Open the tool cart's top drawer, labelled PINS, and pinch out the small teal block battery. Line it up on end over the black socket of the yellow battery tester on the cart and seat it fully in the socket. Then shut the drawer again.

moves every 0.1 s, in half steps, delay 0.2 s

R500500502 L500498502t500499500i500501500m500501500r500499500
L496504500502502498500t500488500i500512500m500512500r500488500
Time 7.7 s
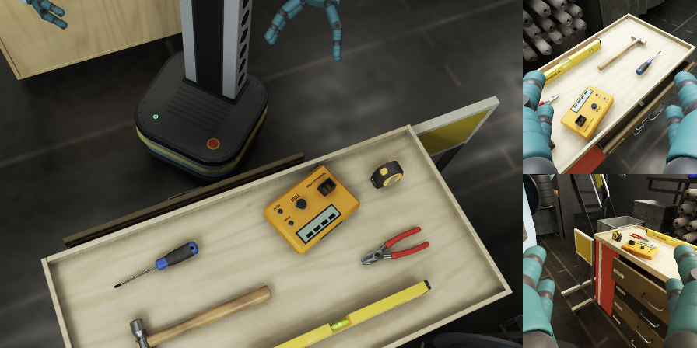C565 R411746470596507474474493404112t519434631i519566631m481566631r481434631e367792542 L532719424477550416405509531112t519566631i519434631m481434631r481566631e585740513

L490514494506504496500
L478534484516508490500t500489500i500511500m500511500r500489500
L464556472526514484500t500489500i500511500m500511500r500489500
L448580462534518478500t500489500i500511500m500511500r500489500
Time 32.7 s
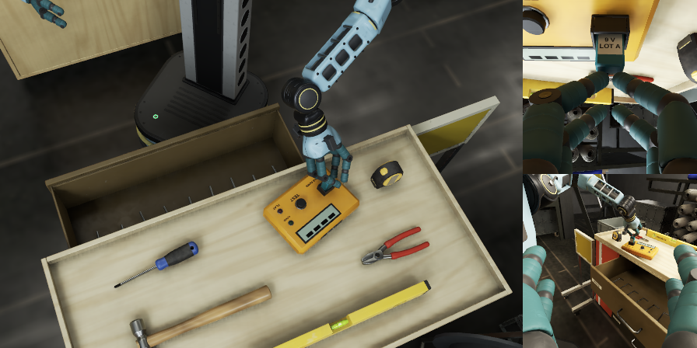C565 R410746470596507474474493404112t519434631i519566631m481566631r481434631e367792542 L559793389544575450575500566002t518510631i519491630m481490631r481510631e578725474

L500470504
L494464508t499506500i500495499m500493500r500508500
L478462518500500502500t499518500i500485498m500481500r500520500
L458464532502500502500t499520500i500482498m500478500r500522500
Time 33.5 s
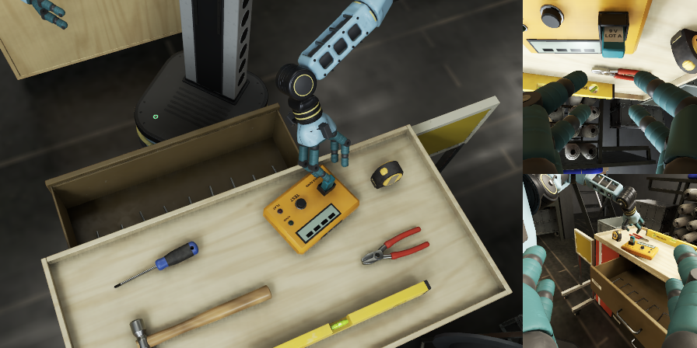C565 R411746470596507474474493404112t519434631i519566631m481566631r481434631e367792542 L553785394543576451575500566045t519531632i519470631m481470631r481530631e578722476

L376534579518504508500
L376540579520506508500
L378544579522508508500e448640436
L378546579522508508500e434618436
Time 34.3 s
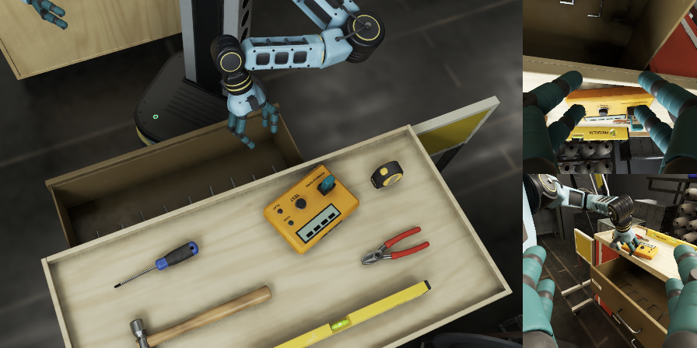C565 R411746470596507474474493404112t519434631i519566631m481566631r481434631e367791542 L512797420534588466579493561049t519533632i519467631m481467631r481533631e567755458

L394560592510514504500e408532448
L400566594506516504500e406532456
L410578592500518506500e410524462
L422590582494522508500e416516470
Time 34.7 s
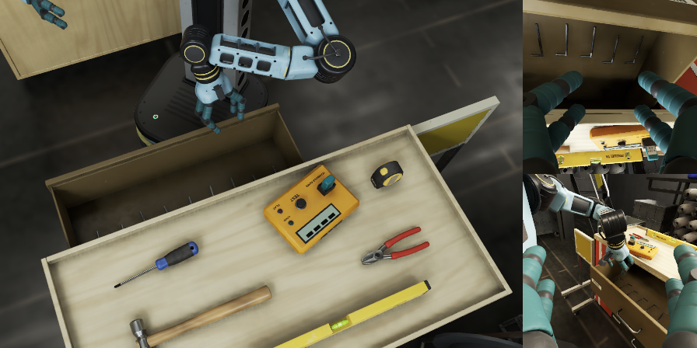C565 R411746470596507474474493404112t519434631i519566631m481566631r481434631e367791542 L492806435530591471583490555049t519533632i519467631m481467631r481533631e552763448

L444602560490520510500e436502476
L466604532490518512500e458494484
L490586500494512510500e490490492
L508560474496506508500e516488500
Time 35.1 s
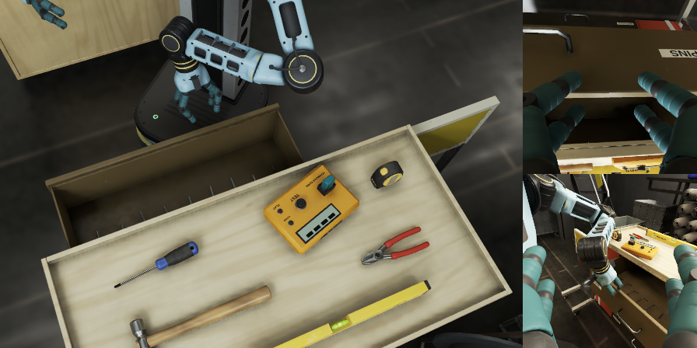C565 R410746470596507474474493404112t519434631i519566631m481566631r481434631e367792542 L478821448524591465589494545049t519533632i519467631m481467631r481533631e537766442

L520530452
L528512438500502504500
L536502424
L542502410
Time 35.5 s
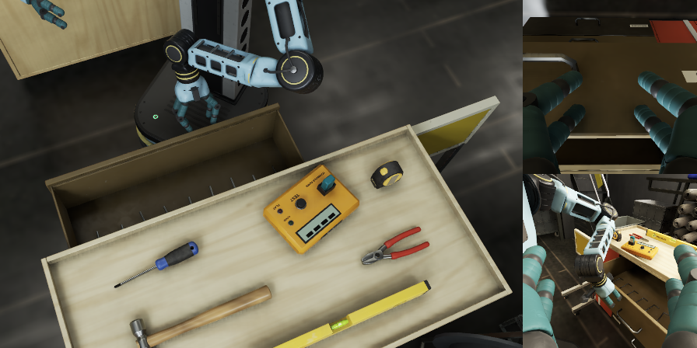C565 R410746470596507474474493404112t519434631i519566631m481566631r481434631e367791542 L478833445518590461591499541049t519533632i519467631m481467631r481533631e537764441

L546502400
L546500398
L548500398
L546498400
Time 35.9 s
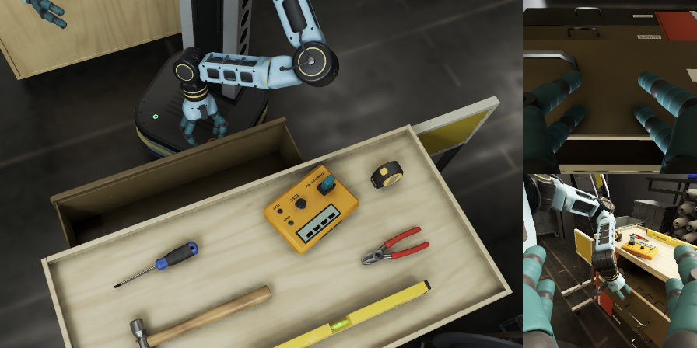C565 R410746470596507474474493404112t519434631i519566631m481566631r481434631e367791542 L483833432517591462592500540049t519533632i519467631m481467631r481533631e546759443

L546498404
L542498410
L538498420r500499501
L532498432
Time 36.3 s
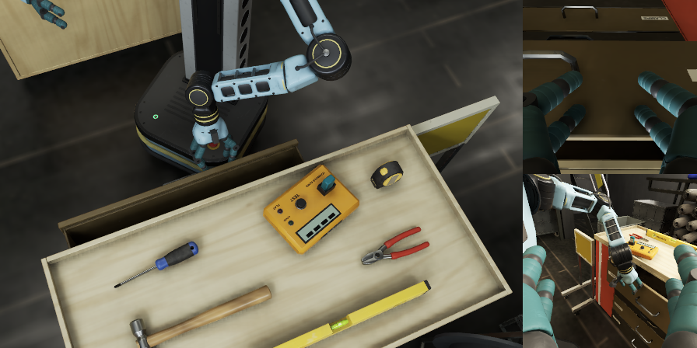C565 R410746470596507474474493404112t519434631i519566631m481566631r481434631e367791542 L491833416517591462592500540049t519533632i519467631m481467631r481533631e552755445

L526498446
L520500458
L516500470
L512500478
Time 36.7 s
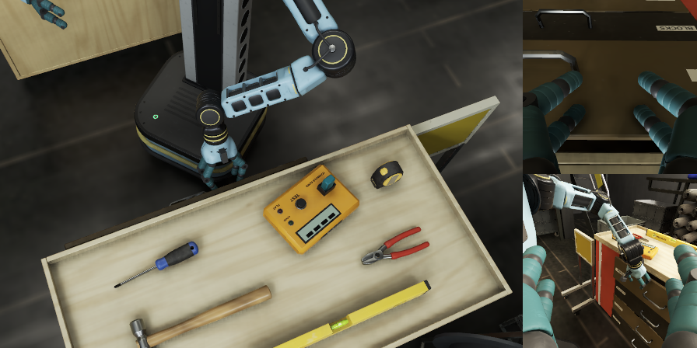C565 R411746470596507474474493404112t519434631i519566631m481566631r481434631e367791542 L496833403517591462591500540049t519533632i519467631m481467631r481533631e554753446

L508500486
L504498494
L498496508
L490490524r500501500
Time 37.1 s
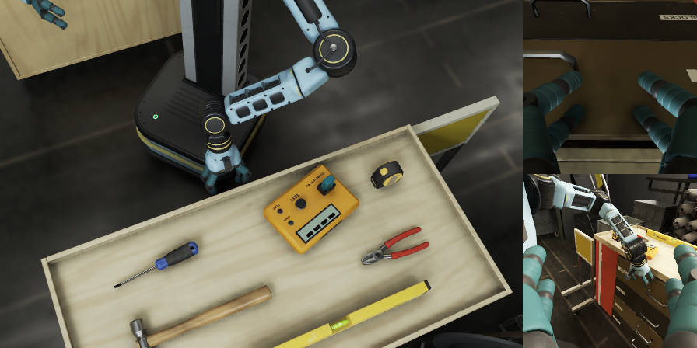C565 R411746470596507474474493404112t519434631i519566631m481566631r481434631e367791542 L498833399517591461591500540049t519533632i519467631m481467631r481533632e554753446

L478482550
L468474574
L462468588
L462468590t500507500i500493500m500493500r500507500
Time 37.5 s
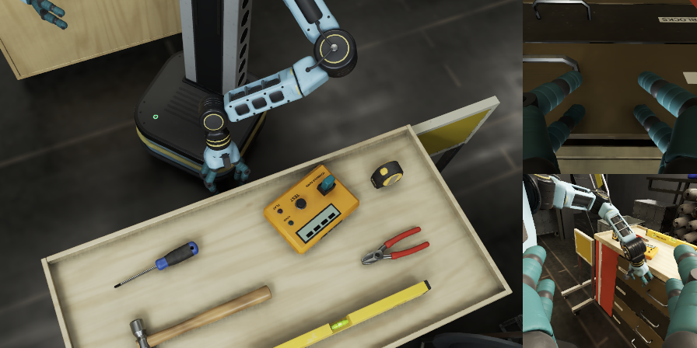C565 R411746470596507474474493404112t519434631i519566631m481566631r481434631e367791542 L497832402517591461592500540049t519533632i519467631m481467631r481533632e555753446

L470474574t500519500i500481500m500481500r500518500
L478482552t500529500i500470500m500470500r500529500
L488490530t500525499i500472499m500473499r500527499
Lt500516499i500482499m500482499
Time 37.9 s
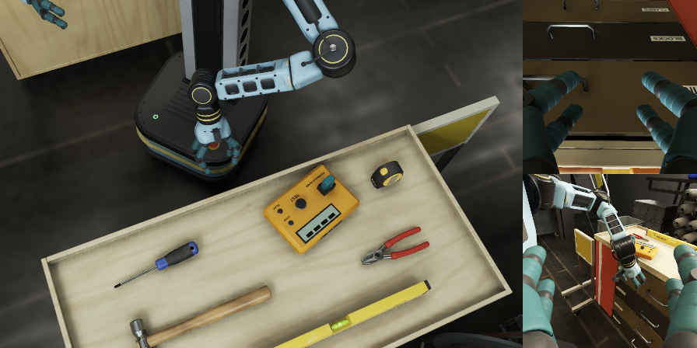C565 R411746470596507474474493404112t519434631i519566631m481566631r481434631e367791542 L491827416517590461592500540062t519540632i519461632m481461632r481539632e554753446

hold
hold
hold
hold
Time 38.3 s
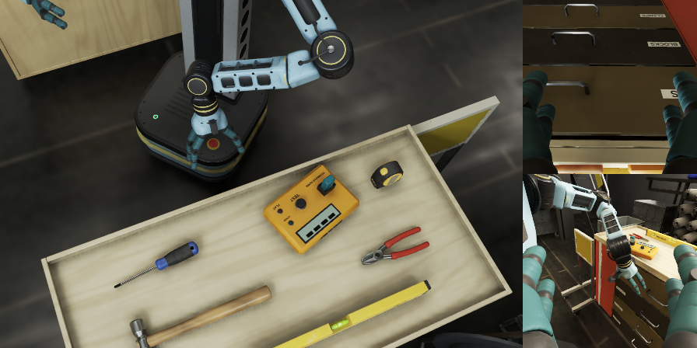C565 R411746470596507474474493404112t519434631i519566631m481566631r481434631e367791542 L489826420517591461592500540112t519566631i519435631m481435631r481565631e553753445

hold
hold
hold
hold
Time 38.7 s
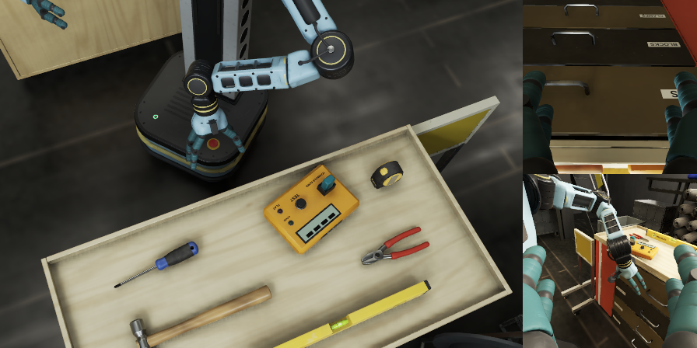C565 R411746470596507474474493404112t519434631i519566631m481566631r481434631e367791542 L489826420517591461592500540112t519567631i519434631m481434631r481566631e553753445

hold
hold
hold
hold
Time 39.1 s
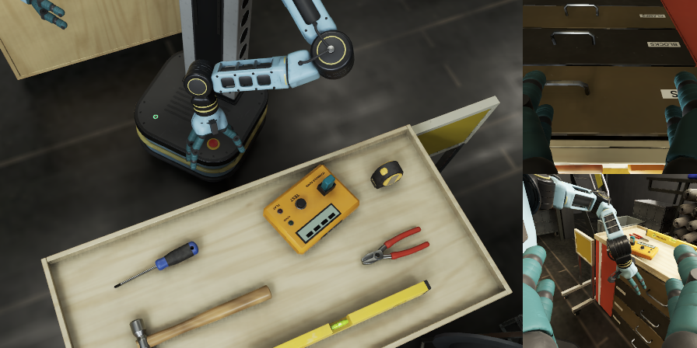C565 R411746470596507474474493404112t519434631i519566631m481566631r481434631e367791542 L489826420517591461592500540112t519566631i519434631m481434631r481566631e553753445

done
